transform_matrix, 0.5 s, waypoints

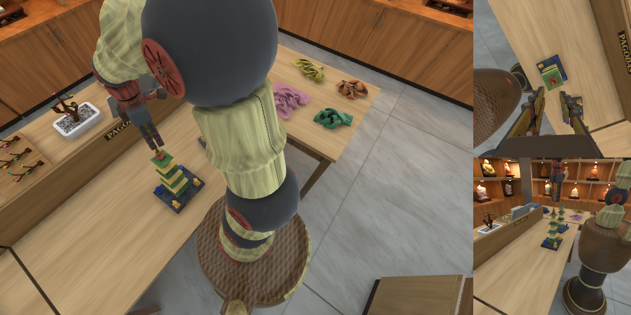R 436 -127 1230, 0 0 -100, 83 -55 0, 34. Base. Camera 4 131 1832, 21 -45 -87, -90 -43 0
matrix: 0.551 0.834 -0.002 0.436 0.834 -0.551 0.001 -0.127 0.000 -0.002 -1.000 1.230; gripper: 0.034
base: 0.000 0.000 0.000

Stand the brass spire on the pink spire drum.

matrix: 0.551 0.835 -0.008 0.363 0.835 -0.551 0.011 -0.195 0.005 -0.013 -1.000 1.245; gripper: 0.076
